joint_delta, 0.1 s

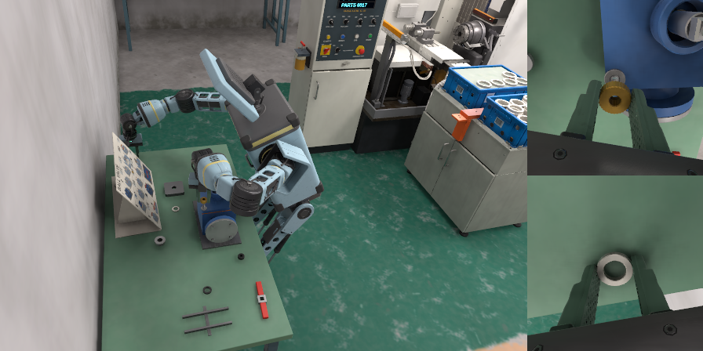R joints 102 39 -94 50 -90 75 -78, 624 -413 13, 0 -1 -100, 100 -1 0, 33. L joints 143 52 -110 135 104 -80 152, 353 204 206, 0 -1 -100, -96 27 -1, 29. Torso joints 427. Base. Camera 549 1441 1357, -26 -73 -63, -96 28 8

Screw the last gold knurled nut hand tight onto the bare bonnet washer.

R500500500500500500500468 L492500496502489505503472 B500500500
